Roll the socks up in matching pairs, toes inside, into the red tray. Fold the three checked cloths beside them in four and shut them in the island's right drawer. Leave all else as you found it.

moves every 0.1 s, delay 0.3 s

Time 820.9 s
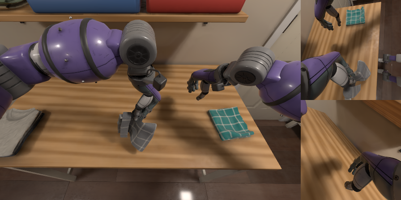C552 R546594333500600500458500591029t515525624i521569625m504569625r488569621e613555262 L493586298458581458442441443000t513464624i520450625m503450626r487453622e425541298 E500552

L509506478498487501500
L509506479497487502500
L509506479497487502500
L509506479498487501500
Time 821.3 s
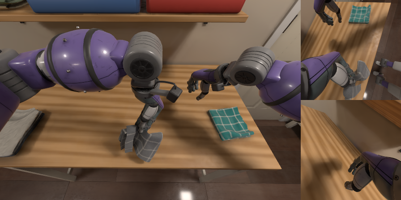C552 R546594333500600500458500591029t515525624i521569625m504569625r488569622e613555262 L497588289466579449455439435000t513464624i520450625m503450626r487453622e427544299 E500552

L509506479498487501500
L509506479498486501500e508505501
L509506479497487501500
L508507479498487501500
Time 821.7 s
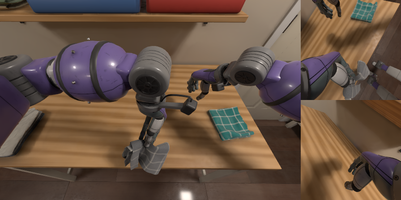C552 R546594333500600500458500591029t515525624i521569625m504569625r488569622e613555262 L501591280475577441469436430000t513464624i520450625m503450626r487453622e431548299 E500552

L507510480498489501500
L506513481499491500500
L505514481499493500500
L505514481499493500500
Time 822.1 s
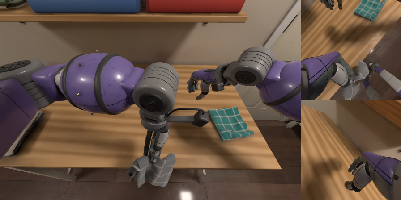C552 R546594333500600500458500591029t515525624i521569625m504569625r488569622e613555262 L505594271486574435484433427000t513464624i520450625m503450626r487453622e434551299 E500552

L505515481499493500500
L505516482500493500500
L505515481500493500500
L505515482500493500500
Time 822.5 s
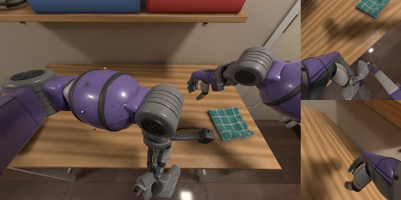C552 R546594333500600500458500591029t515525624i521569625m504569625r488569621e613555262 L507599263493573432492432427000t513464624i520451625m503449626r487453622e437557297 E500552

L503517488
L501520495
L500521499
L500521499
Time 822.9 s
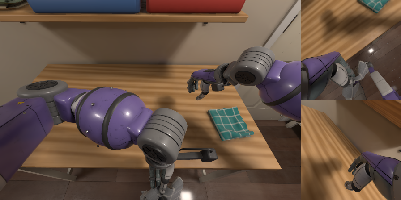C552 R546594333500600500458500591029t515525624i521569625m504569625r488569622e613555262 L510606255499573432499432427000t512464624i520451625m503449626r487453622e439563295 E500552

L500521498
L500519498
L499512499
hold
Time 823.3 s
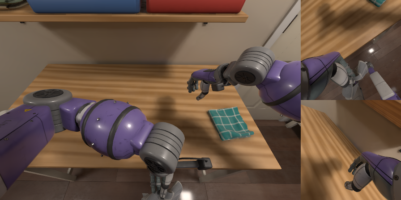C552 R546594333500600500458500591029t515525624i521569625m504569625r488569622e613555262 L510615254499573432499432427000t512464624i520451625m503449626r487453622e438568293 E500552

hold
hold
hold
L500502506
